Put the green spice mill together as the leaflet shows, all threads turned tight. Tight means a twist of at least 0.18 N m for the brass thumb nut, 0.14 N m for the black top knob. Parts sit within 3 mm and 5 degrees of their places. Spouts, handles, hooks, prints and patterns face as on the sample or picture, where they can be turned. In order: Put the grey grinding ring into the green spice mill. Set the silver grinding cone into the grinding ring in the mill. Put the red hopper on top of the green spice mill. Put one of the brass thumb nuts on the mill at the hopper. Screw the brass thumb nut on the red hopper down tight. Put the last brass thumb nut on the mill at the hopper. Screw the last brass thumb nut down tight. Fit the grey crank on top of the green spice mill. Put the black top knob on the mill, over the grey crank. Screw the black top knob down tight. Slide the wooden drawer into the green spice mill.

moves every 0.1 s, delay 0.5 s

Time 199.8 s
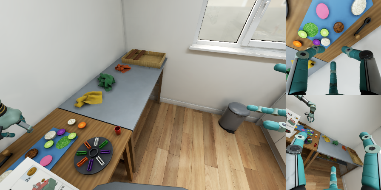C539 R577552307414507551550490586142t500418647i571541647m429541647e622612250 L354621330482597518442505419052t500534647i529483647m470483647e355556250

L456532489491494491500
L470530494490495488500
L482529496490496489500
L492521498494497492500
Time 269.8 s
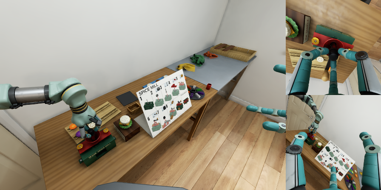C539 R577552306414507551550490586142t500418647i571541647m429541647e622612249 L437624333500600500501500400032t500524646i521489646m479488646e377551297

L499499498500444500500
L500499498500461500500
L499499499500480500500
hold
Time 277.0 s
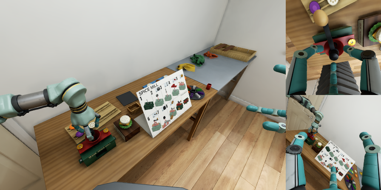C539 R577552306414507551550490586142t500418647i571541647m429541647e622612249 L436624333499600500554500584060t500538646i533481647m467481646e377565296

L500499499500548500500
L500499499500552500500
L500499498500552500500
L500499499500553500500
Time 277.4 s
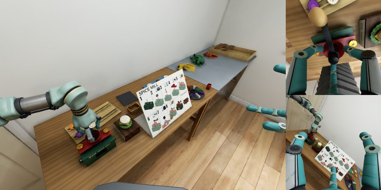C539 R577552306414507551550490586142t500418647i571541647m429541647e622612249 L436628333499600500558501581060t500538646i533481647m467481646e377566296

L499498499500553500500
L500499499499553500500
L500498499499553500500
L500499499499552500500
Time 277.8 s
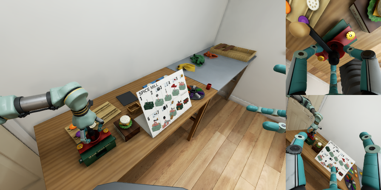C539 R577552306414507551550490586142t500418647i571541647m429541647e622612249 L436628333499600500594501535060t500538646i533480647m467481646e377563296

L500499499500549500500i500502500
L500499499500544499500
L500499498500536499500
L500499498500527500500i500502500
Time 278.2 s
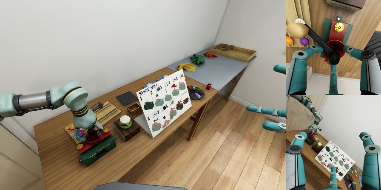C539 R577552306414507551550490586142t500418647i571541647m429541647e622612249 L436628333499600500596501473060t500538646i533480647m467481646e377559297

L499499498500518500500
L500499499500511500500
L500498499500506500500
L500498499500501500500
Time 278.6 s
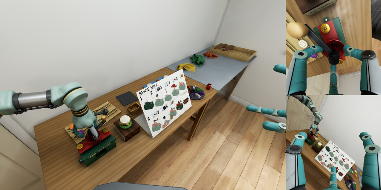C539 R577552306414507551550490586142t500418647i571541647m429541647e622612249 L436628333500600500569500427060t500538646i533481647m467481646e377557297

L500498499500493500500i499500500
L499499499500487500500
L499499499500488500500i500499500
L499499499500493500500
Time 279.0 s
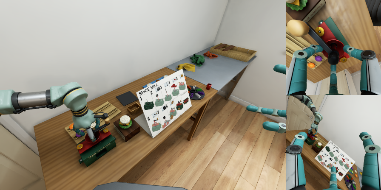C539 R577552306414507551550490586142t500418647i571541647m429541647e622612249 L436628333500600500555500416060t500538646i533482647m467481646e377556297

hold
hold
L500482498t500504500i504498500m496497500
L500465499502498500500t500513500i511494500m489493500
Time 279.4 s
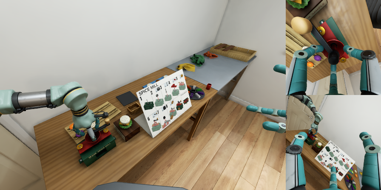C539 R577552306414507551550490586142t500418647i571541647m429541647e622612249 L436628333500600500562500421060t500538646i533482647m467481646e377556297

L497453500508489500500t500514500i512493500m488493500
L493455501516479500500
L485467504524472499500
L478480509528470499500
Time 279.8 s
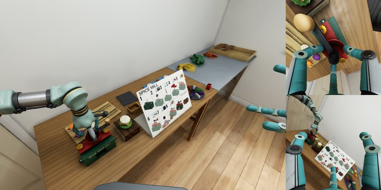C539 R577552306414507551550490586142t500418647i571541647m429541647e622612249 L436627333500600500565500424061t500539646i534481647m467481646e377556297

L471489514528468497500
L467493517524466495500
L464493517518464492500
L462493516513462489500
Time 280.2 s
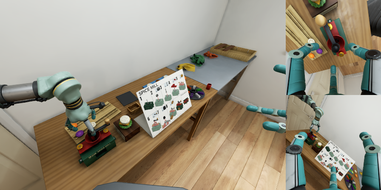C539 R577552306414507551550490586142t500418647i571541647m429541647e621612249 L434612334498599515578511439088t500552646i545474647m455474647e373550292

L461492516509461487500
L460492517508461486500
L460492518507463486500
L462492518507466487500
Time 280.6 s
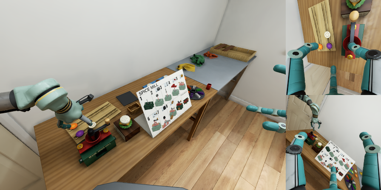C539 R577552307414507551550490586142t500418647i571541647m429541647e622612249 L423609341491591541596519479089t500552646i545474647m455474646e367553283

L467493515506472489500
L474494512505478492500
L484496507503487495500
hold
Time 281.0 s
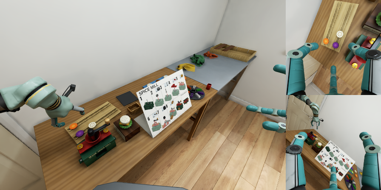C539 R577552307414507551550490586142t500418647i571541647m429541647e622612249 L409607347485588545597503526089t500552646i545474647m455474646e363555277

hold
hold
L501499498500500501500
hold
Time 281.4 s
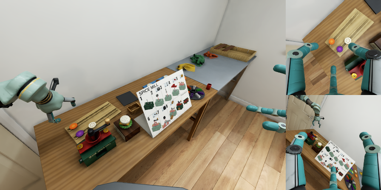C539 R577552307414507551550490586142t500418647i571541647m429541647e622612249 L400605352482587546585490552089t500552646i545474647m455474646e362556274

B501499495
B506498482
B512495463
B517493447
B520491437
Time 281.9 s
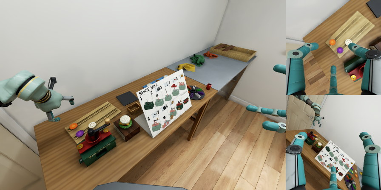C539 R577552307414507551550490586142t500418647i571541647m429541647e622612249 L399605353482587546584490553089t500552646i545474647m455474646e362556274

B521491435
B519492441
B514494455
B508496474
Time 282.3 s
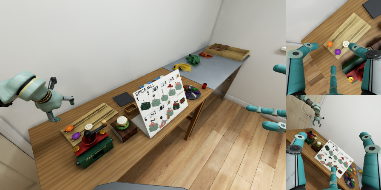C539 R577552307414507551550490586142t500418647i571541647m429541647e623612251 L399605353482587546584490553089t500552646i545474647m455474646e363556276

B504499486
B506501482
B513503464
B520503447
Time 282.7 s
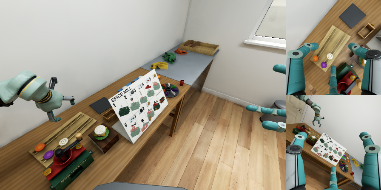C539 R577553306414507551550491586142t500418647i571541647m429541647e622612246 L399605352481587545584491553089t500552646i545474647m455474646e362555275

B525504437
B526503435
B523503441
B517502455
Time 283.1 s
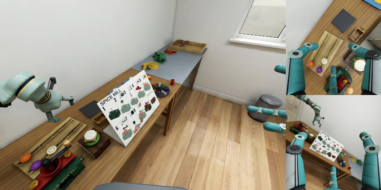C539 R577552306414507550550490586142t500418647i571541647m429541647e622612249 L399604352481587546584490553089t500552646i545474647m455474646e363556279

B510502474
hold
hold
hold
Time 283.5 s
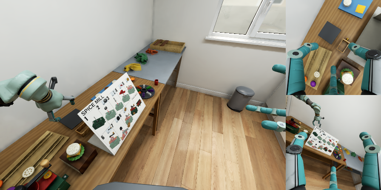C539 R577552307414508551550491586142t500418647i571541647m429541647e623612247 L399606353482587545584490553089t500552646i545474647m455474646e363556277

hold
hold
hold
hold
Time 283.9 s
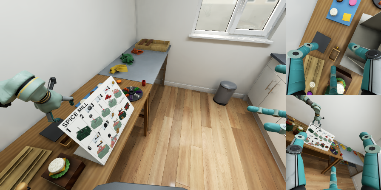C539 R577552305414507551550490586142t500418647i571541647m429541647e621612248 L399605351481587546584490553089t500552646i545474647m455474646e361555273

hold
hold
hold
hold
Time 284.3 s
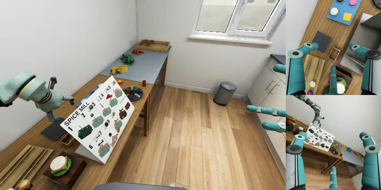C539 R577552307414507551550490586142t500418647i571541647m429541647e622612249 L399605353481587546584490553089t500552646i545474647m455474646e362556275

hold
L499515500501495497500
L498532500501489493500
L497551500498482489500
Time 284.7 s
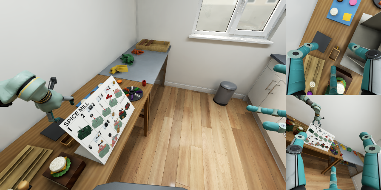C539 R577552306414507551550490586142t500418647i571541647m429541647e622612249 L399605352481587546584490553089t500552646i545474647m455474646e362556274

L496558501492478485500
L496560502484476483500
L495557503478476482500
L496553504476477484500
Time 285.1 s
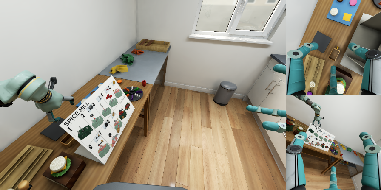C539 R577552307414507551550490586142t500418647i571541647m429541647e622612249 L399607353482587546582488555089t500552646i545474647m455474646e362557274

L497549503477479486500
L498543502482483490500
L498536500488488494500
L498522499494493498500
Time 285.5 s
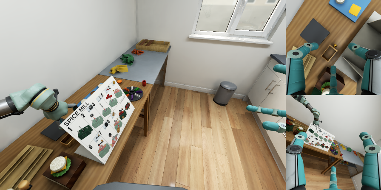C539 R577552307414507551550490586142t500418647i571541647m429541647e622612249 L398628353487594531563484576089t500552646i545474647m455474646e365564280

hold
hold
hold
hold
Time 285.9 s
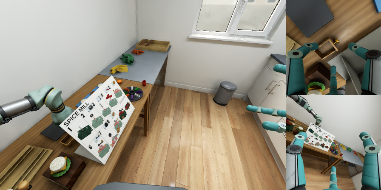C539 R577552306414507551550490586142t500418647i571541647m429541647e622612249 L397645353499600503541497591089t500552646i545474647m455474646e372571288

hold
hold
L501498500
L501498500
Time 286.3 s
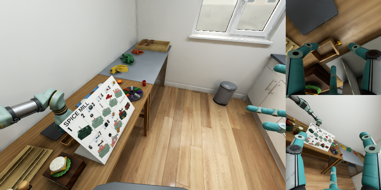C539 R577552306414507551550490586142t500418647i571541647m429541647e622612249 L397649353500600500537500593089t500552646i545474647m455474646e373572289

hold
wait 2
L498508500500500499500t500495500i496502500m504502500
L496517501500499499500
L496525501t500495500i496502500m504502500
